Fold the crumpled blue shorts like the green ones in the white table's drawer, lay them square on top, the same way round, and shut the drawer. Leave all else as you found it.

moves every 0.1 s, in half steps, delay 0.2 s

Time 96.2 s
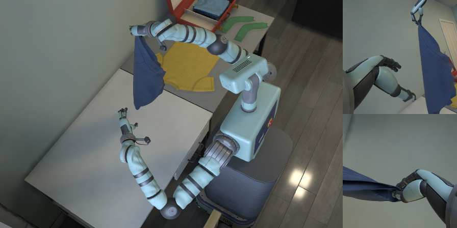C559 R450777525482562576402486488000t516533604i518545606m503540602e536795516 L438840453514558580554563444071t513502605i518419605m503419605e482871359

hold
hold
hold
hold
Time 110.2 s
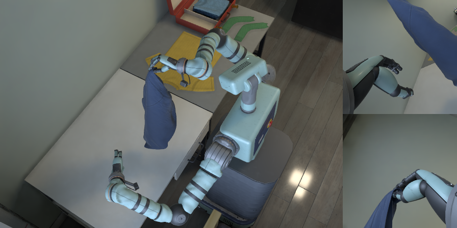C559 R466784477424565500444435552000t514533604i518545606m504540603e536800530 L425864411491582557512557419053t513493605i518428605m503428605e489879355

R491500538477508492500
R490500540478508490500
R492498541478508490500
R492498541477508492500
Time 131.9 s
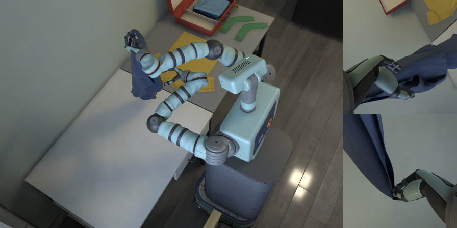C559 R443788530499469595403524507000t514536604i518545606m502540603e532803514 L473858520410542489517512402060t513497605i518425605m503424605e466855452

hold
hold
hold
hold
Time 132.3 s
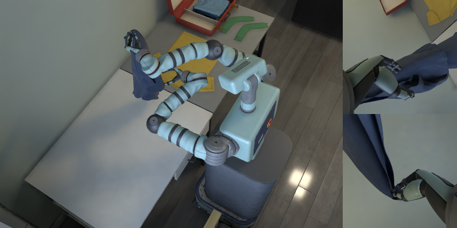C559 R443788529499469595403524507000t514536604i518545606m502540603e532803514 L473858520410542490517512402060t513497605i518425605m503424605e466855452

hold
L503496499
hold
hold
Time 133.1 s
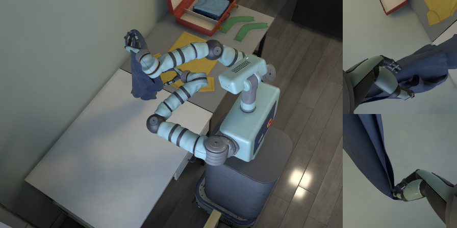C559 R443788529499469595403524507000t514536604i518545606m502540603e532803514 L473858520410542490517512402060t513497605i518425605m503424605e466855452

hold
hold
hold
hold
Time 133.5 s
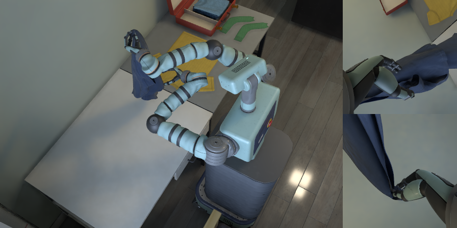C559 R443788529499469595403524507000t514536604i518545606m502540603e532803514 L473858520410542490517512402060t513497605i518425605m503424605e466855452

hold
hold
hold
hold
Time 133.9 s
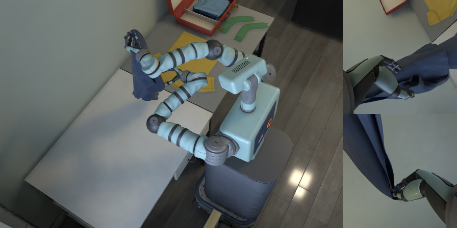C559 R443788529499469595403524507000t514536604i518545606m502540603e532803514 L473858520410542490517512402060t513497605i518425605m503424605e466855452

hold
hold
hold
hold
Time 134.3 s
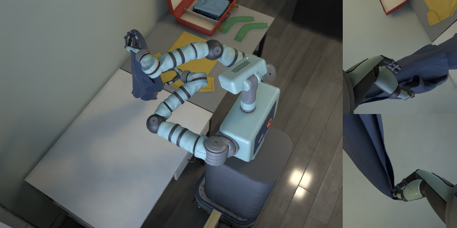C559 R443788529499469595403524507000t514536604i518545606m502540603e532803514 L473858520410542490517512402060t513497605i518425605m503424605e466855452

hold
hold
hold
hold
hold
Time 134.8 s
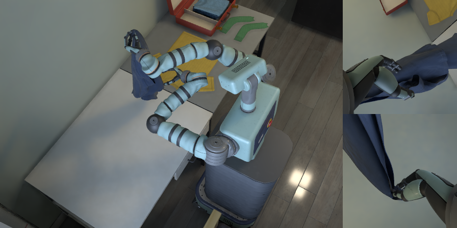C559 R443788529499469595403524507000t514536604i518545606m502540603e532803514 L473858520410542490517512402060t513497605i518425605m503424605e466855452

hold
hold
L499500497t500498500i500502500m500503500
L494502499t500496500i500504500m500505500
L488504498t500496500i500504500m500505500
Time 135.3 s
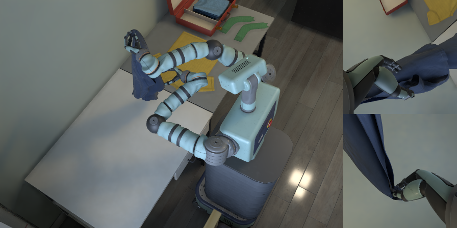C559 R443788529499469595403524507000t514536604i518545606m502540603e532803514 L473858520410542490517513402060t513497605i518425605m503424605e465855452

L481506497t500500499i500499500m500501500
L480508496t500493500i500504500m500502500
L481508497t500499500i500502500m500501500
L481506497t500494500i500504500m500503500
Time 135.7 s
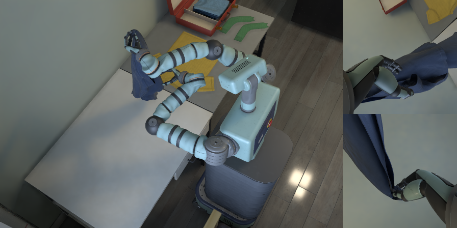C559 R443788529499469595403524507000t514536604i518545606m502540603e532803514 L469860520410543490517512402053t513494604i518428606m503429605e464855448

L480506499t500501500i500499500m500500499
L480506499i500499500m500499500
L481508497m500499500
L480508496
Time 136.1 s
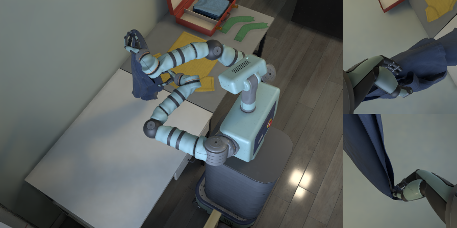C559 R443788529499469595403524507000t514536604i518545606m502540603e532802514 L464862520410542490517512402047t513490604i518430606m503430605e462855445

L480508499
L485506499
L491502500
L498498499
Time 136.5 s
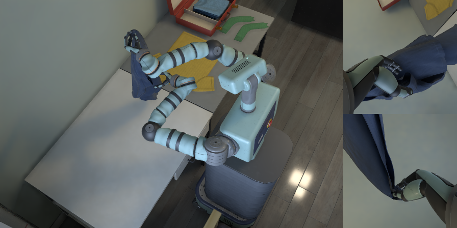C559 R443788529499469595403524507000t514536604i518545606m502540603e532802514 L459865519410542490517512402049t513492605i518430606m503430605e460855441

L503498499
hold
hold
hold
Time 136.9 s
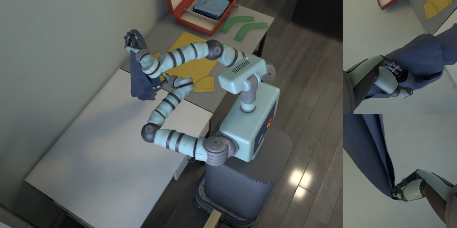C559 R443788529499469595403524507000t514536604i518545606m502540603e532802514 L458865519410542490517512402049t513492605i518430606m503430605e460855441

hold
hold
hold
hold
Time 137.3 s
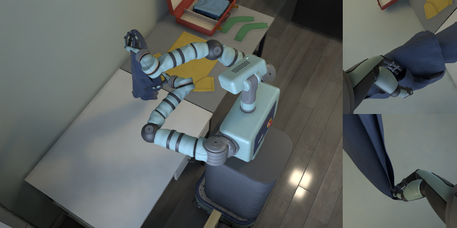C559 R443788529499469595403524507000t514536604i518545606m502540603e532802514 L458865519410543490517512402049t513492605i518430606m503430605e460855441

hold
hold
hold
hold
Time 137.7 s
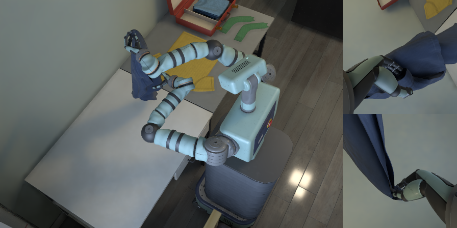C559 R443788529499469595403524507000t514536604i518545606m502540603e532802514 L458865519410543490517512402049t513492605i518430606m503430605e460855441

hold
hold
hold
hold
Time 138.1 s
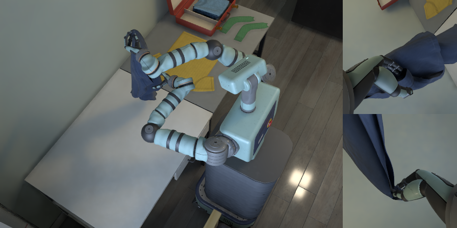C559 R443788529499469595403524507000t514536604i518545606m502540603e532802514 L458865519410543490517512402049t513492605i518430606m503430605e460855441

hold
hold
hold
hold
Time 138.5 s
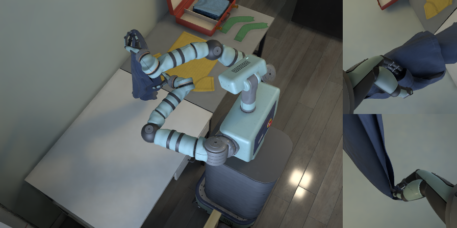C559 R443788529499469595403524507000t514536604i518545606m502540603e532802514 L458865519410543490517512402049t513492605i518430606m503430605e460855441

hold
hold
hold
hold
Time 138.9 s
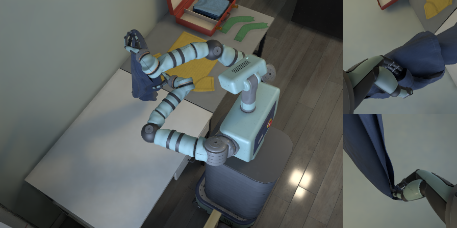C559 R443788529499469595403524507000t514536604i518545606m502540603e532802514 L458865519410543490517512402049t513492605i518430606m503430605e460855441

hold
hold
hold
hold
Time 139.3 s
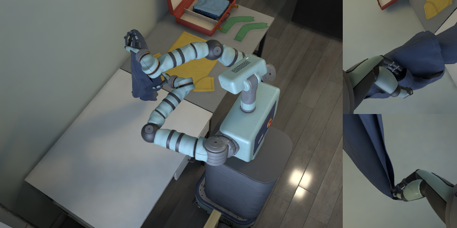C559 R443788529499469595403524507000t514536604i518545606m502540603e532802514 L458865519410543490517512402049t513492605i518430606m503430605e460855441

hold
hold
hold
hold
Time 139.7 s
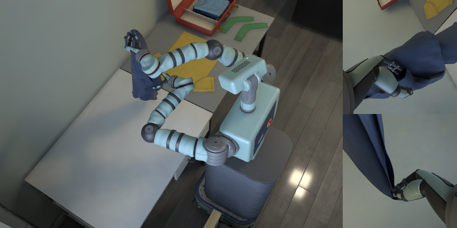C559 R443788529499469595403524507000t514536604i518545606m502540603e532802514 L458865519410543490517512402049t513492605i518430606m503430605e460855441

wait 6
L499498502
L494502503t500497500i500502500m500503500
L494504503t500495500i500505500m500505500
L495504502t500492500i500507500m500507500
L493502501t500495500i500505500
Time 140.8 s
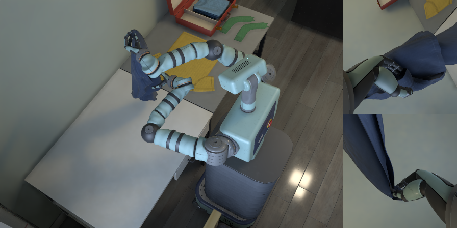C559 R443788529499469595403524507000t514536604i518545606m502540603e532802514 L456866520410543490517513402045t513489605i518432606m503432605e460856440

L496500500t500496500i500506500m500505500
Lt500496500i500505500m500505500
L503496499t500496500
Li500503500m500501500
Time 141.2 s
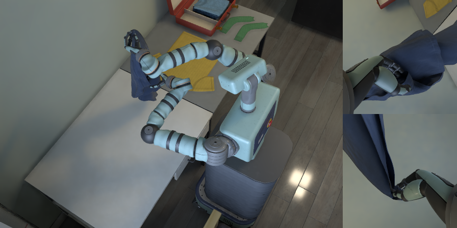C559 R443788529499469595403524507000t514536604i518545606m502540603e532802514 L455867520410543490517512402032t513483605i518439606m503439605e460856439

Lt501486497i500510498m500505499
Lt500496500i500505500m500505500
Lt500497500i500504500
Lt499500501m500504501
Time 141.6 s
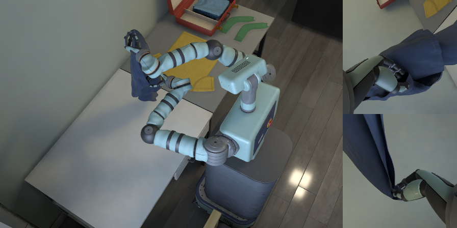C559 R443788529499469595403524507000t514536604i518545606m502540603e532802514 L454867520410543490517512402016t513474603i518447605m503444605e460856439

Lt500495499i500504499m500502500
Lt501482494i499512496m500506498
Lt503475490i499517493m500509496
Lt502479490i499515494m500508496
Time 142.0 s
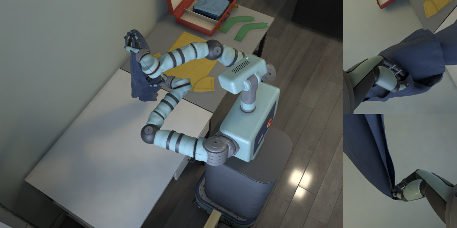C559 R443788529499469595403524507000t514536604i518545606m502540603e532802514 L454867520410543490517512402006t513469603i517452604m503448605e460856439

Lt503479489i500516493m500507497
Lt503478488i500517492
Lt504477488i502518492m501504499
Lt504476487i501519491m501504499
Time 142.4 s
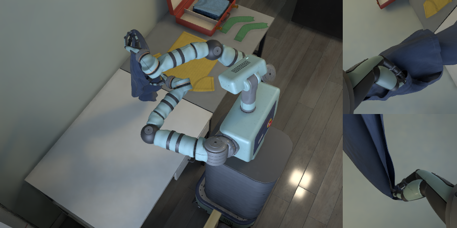C559 R443788529499469595403524507000t514536604i518545606m502540603e532802514 L454867520410543490517512402000t512465602i515453604m503456602e460856439

Li500519491m500505499
Lt505477487i499519491
Lm500506498
Lt506477487m501507497
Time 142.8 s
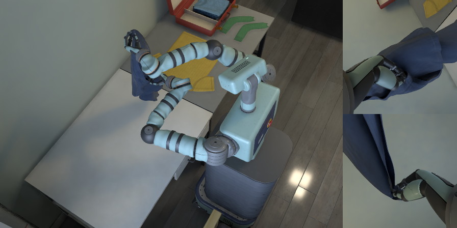C559 R443788529499469595403524507000t514536604i518545606m502540603e532802514 L454867520410543490517512402000t511463601i518458603m503456603e460856439

Lt506476487i498516491
hold
Li498517491
Lm500508496
hold
